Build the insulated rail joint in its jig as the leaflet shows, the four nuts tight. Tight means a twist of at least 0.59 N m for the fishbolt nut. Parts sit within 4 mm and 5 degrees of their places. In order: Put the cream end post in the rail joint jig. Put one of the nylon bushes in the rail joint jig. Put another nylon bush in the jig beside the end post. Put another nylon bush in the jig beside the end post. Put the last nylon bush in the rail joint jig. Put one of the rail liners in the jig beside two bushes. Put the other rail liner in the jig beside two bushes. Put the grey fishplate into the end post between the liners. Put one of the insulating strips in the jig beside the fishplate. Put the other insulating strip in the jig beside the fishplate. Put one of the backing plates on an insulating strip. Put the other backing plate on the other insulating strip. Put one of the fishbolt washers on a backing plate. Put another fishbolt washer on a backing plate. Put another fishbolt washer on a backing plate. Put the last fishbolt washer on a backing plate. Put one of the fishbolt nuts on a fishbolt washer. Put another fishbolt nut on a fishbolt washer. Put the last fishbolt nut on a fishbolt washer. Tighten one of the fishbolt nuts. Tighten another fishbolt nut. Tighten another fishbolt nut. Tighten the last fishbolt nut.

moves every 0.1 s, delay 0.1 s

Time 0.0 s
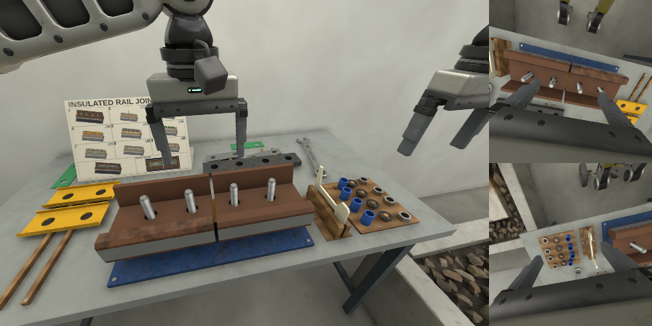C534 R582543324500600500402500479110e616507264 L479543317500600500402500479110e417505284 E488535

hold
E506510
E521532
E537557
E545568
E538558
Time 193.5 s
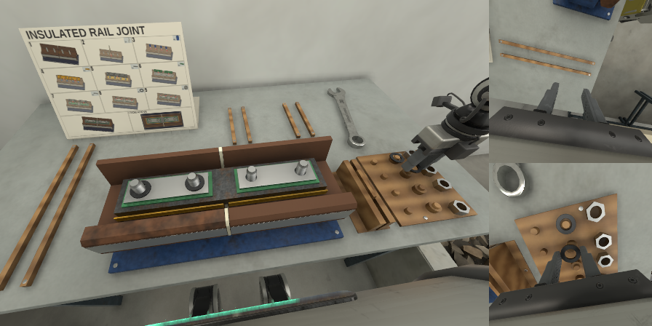C552 R605596323500600500599500515036e624526255 L378554280500600500514499401044e367527215 E492553

R458469491
R453473491500500500500
R453474491
R452474491
R452474491e493499526 Le500501500
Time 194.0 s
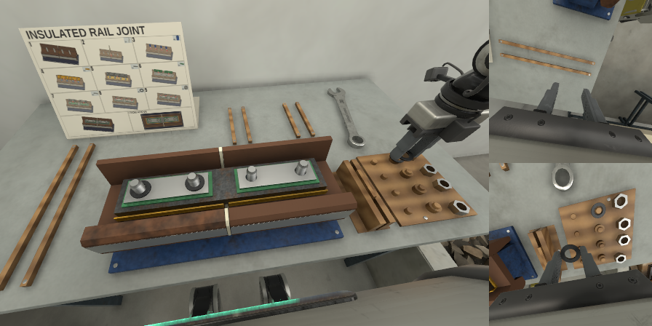C552 R584579319500600501599500515036e624526258 L378554280500600499514499401044e367527215 E492553

R451476490
R451478490
R450483490
R448487490e478497544
R446493490e472495545 Le500500500
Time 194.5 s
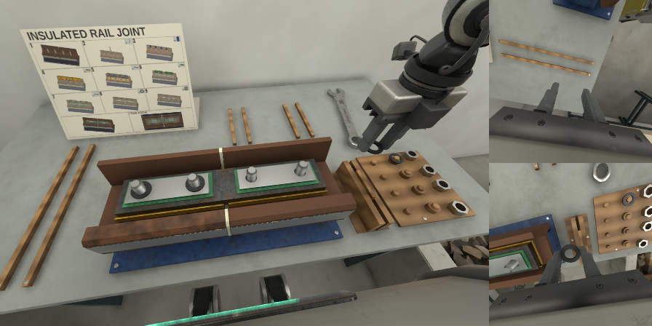C552 R557567313500600501599500515036e617527276 L378554280500600499514499401044e367528215 E492553

R446497490500500500500
R446499489
R446500489
R446502489
R446502490
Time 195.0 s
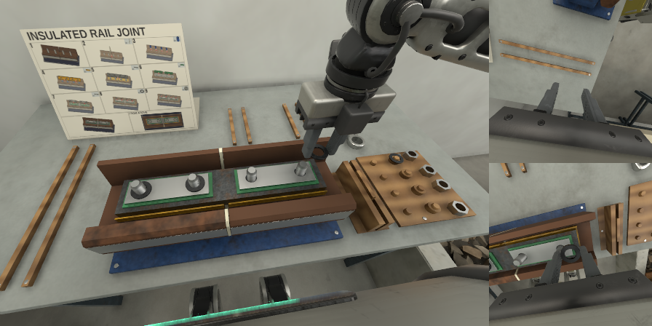C552 R527565307501600500599499515036e597525301 L378554280500600500514500401044e367528215 E492553

R449503490e449494526
R454504490e474495513 Le500497499
R466503493e464497512
R478501496e474502508
R489501498
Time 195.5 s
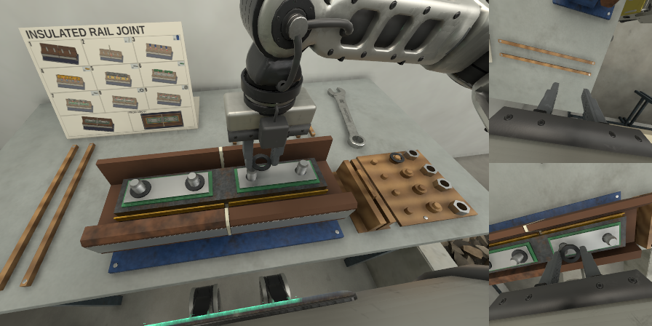C552 R502566302500600500599500515036e572522314 L378554280500600499514499401044e367526215 E492553

hold
R500500500
hold
R500500500
R501505500
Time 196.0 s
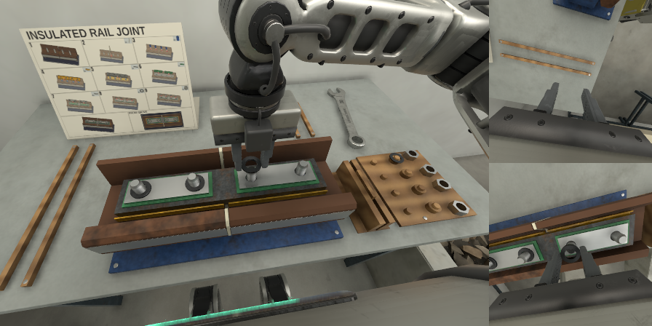C552 R499566301500600500599500515036e569523315 L378554280500600500514499401044e367526215 E492553

R502510500
R502514500
R500516500
R500515499
R500512500
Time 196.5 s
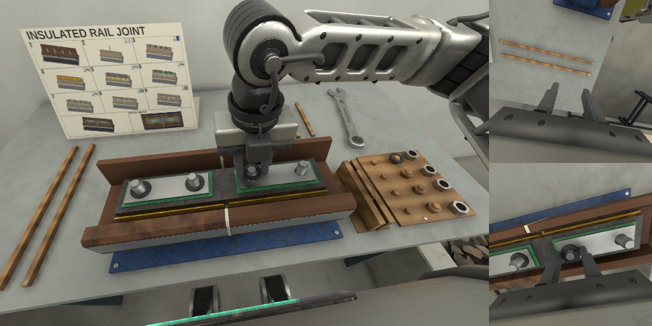C552 R499573301500600500599500515036e570526314 L378554280500600500514499401044e367526215 E492553

R500506500
R500503500500501500510
hold
R500500500
hold
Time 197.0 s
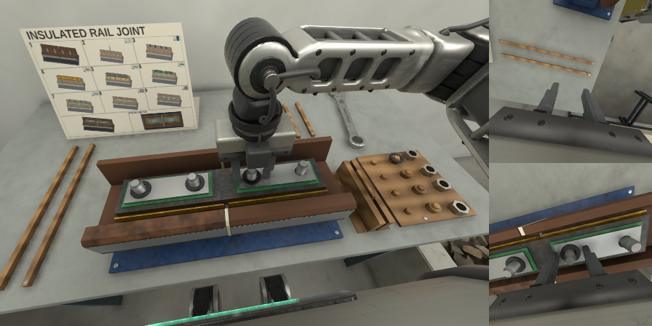C552 R499575301500600500599500514046e570528314 L378554280500600500514500401044e367526215 E492553

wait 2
R500492500
R500482500
R503470501
R510464503
R526474509e530476489
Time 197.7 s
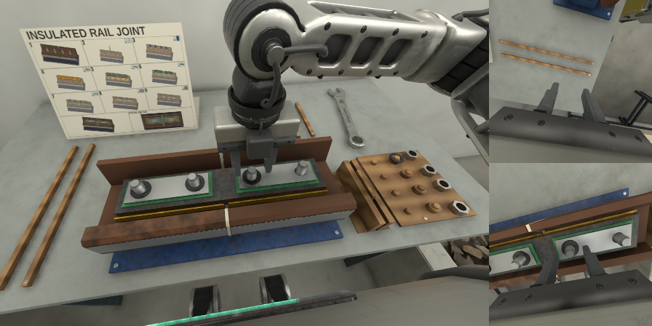C552 R500568301500600500599500514046e570524314 L378554280500600500514499401044e367526215 E492553

R542489514499499500505e546485481
R549498516
R550503516500500500500
R550504516
R550504516
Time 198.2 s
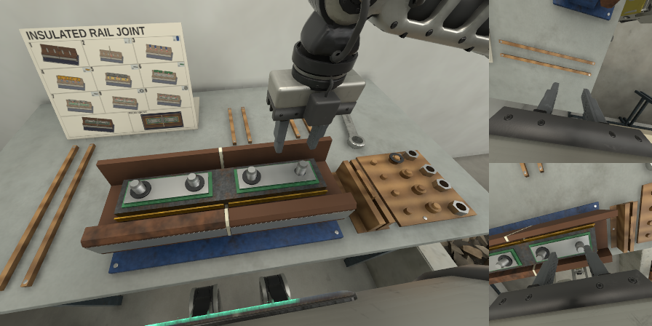C552 R521561308500600500599500515051e592520304 L378554280500600500514499401044e367526215 E492553

R550504517
R550505517
R550507516
R549509516
R547514516
